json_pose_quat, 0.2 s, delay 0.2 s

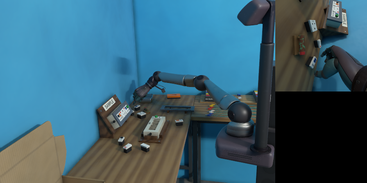R 788 -199 862, 60 -6 -80, 12 99 1, 38, tips 15 11 125, 15 83 125, 6 44 74, -10 40 66, -21 39 60. Base. Camera -152 1365 1465, 49 -83 -28, -87 -49 -7
{"arm": {"position": [0.788, -0.199, 0.862], "rotation": [0.319, 0.056, 0.946, -0.015], "gripper": 0.038, "thumb": [0.015, 0.011, 0.125], "index": [0.015, 0.083, 0.125], "middle": [0.006, 0.044, 0.074], "ring": [-0.010, 0.040, 0.066], "little": [-0.021, 0.039, 0.060]}, "base": [0.000, 0.000, 0.000]}

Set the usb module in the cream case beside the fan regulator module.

{"arm": {"position": [0.789, -0.199, 0.835], "rotation": [0.321, 0.056, 0.945, -0.018], "gripper": 0.037, "thumb": [0.015, 0.014, 0.125], "index": [0.015, 0.080, 0.125], "ring": [-0.010, 0.040, 0.065]}}
